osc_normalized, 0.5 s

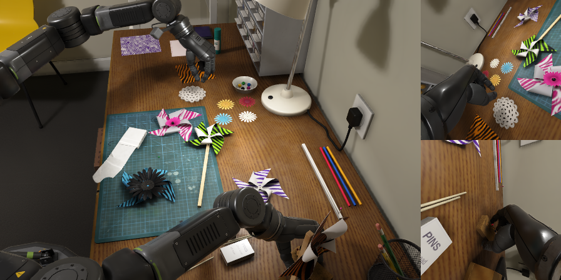R 794 -301 764, 28 -55 -79, 89 45 0, 29, tips 15 16 124, 16 77 125, 6 43 75, -10 40 66, -22 39 60. L 694 305 838, 0 0 -100, -82 58 0, 0, tips 15 -38 125, 16 -55 125, 6 -44 74, -10 -40 66, -21 -40 60. Camera 520 -628 1454, 16 72 -68, 98 -22 0

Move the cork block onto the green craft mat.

[0.000, 0.000, 0.000, 0.000, 0.000, 0.000, 0.86, 0.006, 0.079, -0.011, 0.006, -0.080, -0.011, 0.000, 0.000, -0.016, 0.001, 0.004, -0.014, 0.002, 0.005, -0.013, 0.000, 0.000, 0.000, 0.000, 0.000, 0.000, 1.00, 0.000, 0.000, 0.000, 0.000, 0.000, 0.000, 0.000, 0.000, 0.000, 0.000, 0.000, 0.000, 0.000, 0.000, 0.000]
